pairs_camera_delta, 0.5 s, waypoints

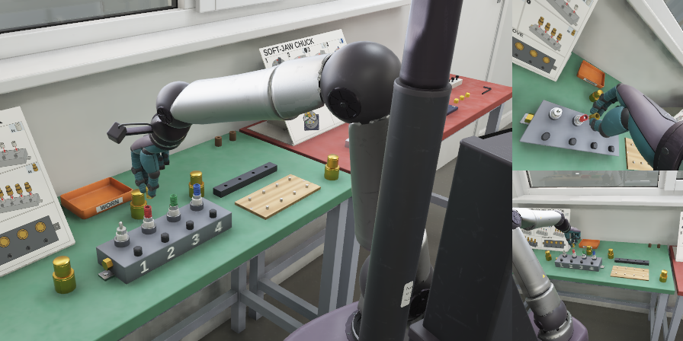R -210 34 1052, -3 89 46, -58 -40 71, 7, tips 15 34 124, 23 55 125, 6 58 125, -10 42 59, -22 40 54. Base. Camera 644, 2 -90 -44

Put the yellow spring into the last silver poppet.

position x=-50 y=+39 z=-33 rotation rx=+0.0 ry=-0.2 rz=+0.4 grip=-7 thumb thumb_x=-1 thumb_y=+5 thumb_z=-1 index index_x=+0 index_y=-1 index_z=+0 middle middle_x=+1 middle_y=-2 middle_z=-1 ring ring_x=+0 ring_y=+0 ring_z=+0 little little_x=+0 little_y=+0 little_z=+0 | base forward=+0 left=+0 turn_left=+0.0
